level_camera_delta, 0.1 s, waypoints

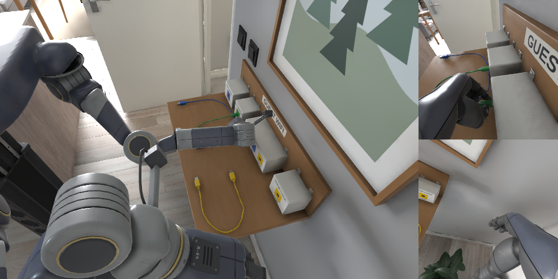R 10 418 86, 0 100 0, 100 0 -8, 96, tips 15 -12 123, 21 106 124, 4 106 125, -13 107 122, -28 104 102. L 146 720 627, 40 89 23, 48 1 -88, 0, tips 5 -48 118, 15 -65 127, 7 -45 63, -11 -43 56, -22 -42 51. Base. Camera 766, 0 77 64, 100 0 0

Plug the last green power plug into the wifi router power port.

R502501500500500500500 L511500495500503499500t514478488i509546475m500501501r500500500l501501501 B500500500
